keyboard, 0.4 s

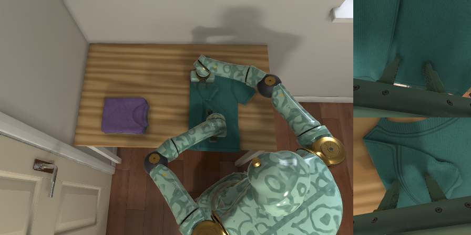R 94 1198 565, 0 100 0, 100 0 -3, 50. L 134 1201 295, 0 100 0, 100 0 -3, 48. Base. Camera 2015, -3 95 31, 100 3 0

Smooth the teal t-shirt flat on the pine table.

R> r13 L> r11 z3
